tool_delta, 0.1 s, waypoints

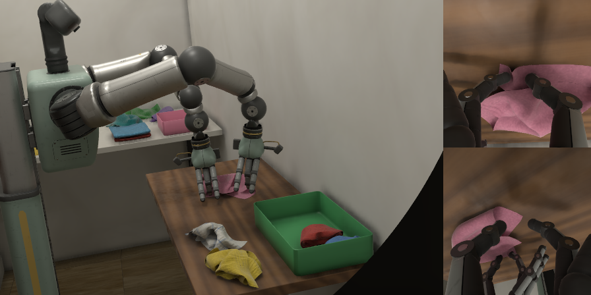R 30 627 1786, -13 99 3, -22 0 -97, 29, tips 0 -24 145, 23 103 129, 0 23 146, -23 103 129. L -103 669 1859, 7 100 1, -5 0 100, 19, tips 0 20 144, 23 -101 131, 0 -16 145, -23 -100 131. Base. Camera 686, -3 27 96, 100 9 0

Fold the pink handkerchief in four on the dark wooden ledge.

R500501500500500500501t500500500i500500500m500499500r500501500 L501500503501500500486t500496499i500507506m500509498r500505504 B500500500
